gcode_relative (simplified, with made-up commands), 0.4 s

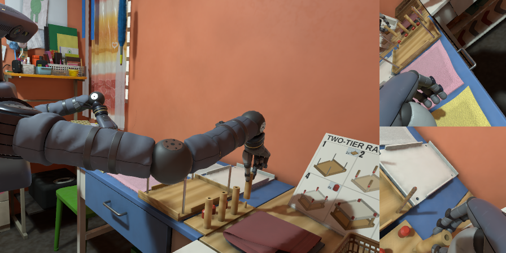R 701 -389 121, 0 0 -100, 94 35 1, 12, tips 15 33 124, 24 59 125, 5 62 125, -10 42 57, -22 41 51. L 489 245 103, 0 0 -100, -5 100 0, 50, tips 15 -15 124, 21 -79 125, 4 -79 125, -12 -80 122, -28 -82 109. Base. Camera -44 -883 432, 67 72 -18, 74 -67 7

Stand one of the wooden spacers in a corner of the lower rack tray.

T1 G91 G1 X1.0 Y5.9 Z74.6 A0.0 B0.0 C0.0 S0.4
T1 M100 (ring) -0.1 1.0 -0.9
T2 G91 G1 X0.0 Y0.0 Z0.0 A0.0 B0.0 C0.0 S49.9
